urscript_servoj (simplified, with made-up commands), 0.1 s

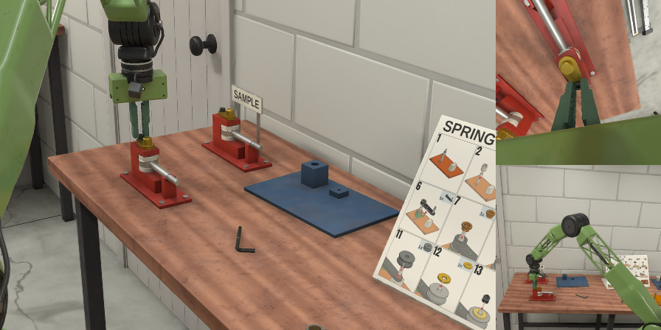R joints -16 48 90 0 41 154, 909 244 93, 0 0 -100, -67 74 0, 10. Torso joints 703. Base. Camera -493 -606 666, 86 37 -36, 40 -92 0
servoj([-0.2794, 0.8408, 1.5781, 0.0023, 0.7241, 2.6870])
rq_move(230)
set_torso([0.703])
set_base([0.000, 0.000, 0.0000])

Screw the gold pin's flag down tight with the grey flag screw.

servoj([-0.2793, 0.8407, 1.5784, 0.0028, 0.7235, 2.9222])
rq_move(255)
set_base([0.000, 0.000, 0.0001])
